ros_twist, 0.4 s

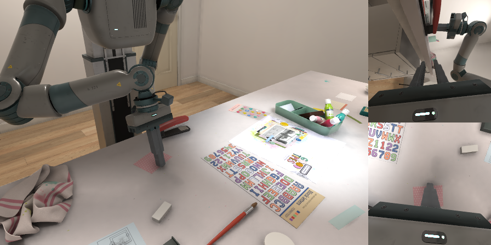R 569 -179 15, 28 2 -96, 8 -100 0, 0. L 302 -119 2, 70 -71 0, 0 -1 100, 29. Camera 1046 -497 465, -66 57 -48, 65 76 2

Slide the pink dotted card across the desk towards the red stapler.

right_twist: {linear: {x: -0.158, y: -0.026, z: -0.001}, angular: {x: 0.00, y: 0.08, z: 0.01}}
right_gripper: {position: 0.000}
left_twist: {linear: {x: 0.018, y: -0.008, z: 0.000}, angular: {x: -0.02, y: 0.02, z: 0.00}}
left_gripper: {position: 0.029}
